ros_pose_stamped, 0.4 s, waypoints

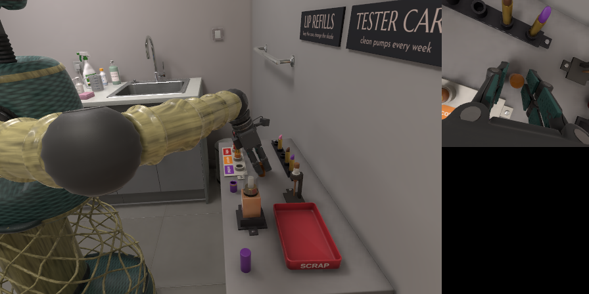R 774 35 42, 36 7 -93, 22 -97 1, 36. Camera 734 -711 473, -11 89 -44, 99 9 -5
pose: {position: {x: 0.7739, y: 0.0354, z: 0.0418}, orientation: {x: -0.976, y: -0.111, z: -0.187, w: 0.015}}
gripper: {position: 0.0355}

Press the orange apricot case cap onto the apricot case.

pose: {position: {x: 0.7740, y: 0.0346, z: 0.0412}, orientation: {x: -0.976, y: -0.111, z: -0.188, w: 0.015}}
gripper: {position: 0.0000}
